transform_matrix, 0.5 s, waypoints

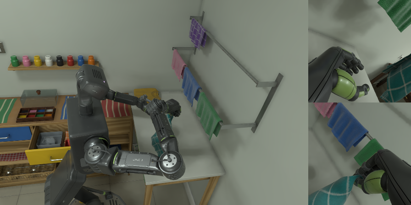R 466 -15 597, 34 17 -92, 82 42 38, 0, tips 14 43 124, 21 51 126, 5 49 127, -12 47 121, -27 49 110. L 483 162 355, -21 -95 -21, -98 22 1, 34, tips 15 -22 124, 21 -71 126, 4 -71 126, -13 -71 122, -28 -74 109. Base. Camera -15 -852 1383, 32 73 -60, 94 -33 10
right matrix: -0.457 0.820 0.344 0.466 0.889 0.424 0.172 -0.015 -0.005 0.384 -0.923 0.597; gripper: 0.000; thumb: 0.014 0.043 0.124; index: 0.021 0.051 0.126; middle: 0.005 0.049 0.127; ring: -0.012 0.047 0.121; little: -0.027 0.049 0.110
left matrix: -0.041 -0.976 -0.213 0.483 -0.208 0.217 -0.954 0.162 0.977 0.005 -0.212 0.355; gripper: 0.034; thumb: 0.015 -0.022 0.124; index: 0.021 -0.071 0.126; middle: 0.004 -0.071 0.126; ring: -0.013 -0.071 0.122; little: -0.028 -0.074 0.109
base: 0.000 0.000 0.000

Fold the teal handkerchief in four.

right matrix: -0.687 0.675 0.269 0.465 0.727 0.638 0.255 -0.017 0.001 0.371 -0.929 0.597; thumb: 0.018 0.065 0.114; index: 0.020 0.037 0.120; middle: 0.005 0.041 0.123
left matrix: -0.041 -0.976 -0.214 0.483 -0.208 0.217 -0.954 0.162 0.977 0.005 -0.212 0.355; thumb: 0.015 -0.023 0.124; little: -0.028 -0.073 0.109
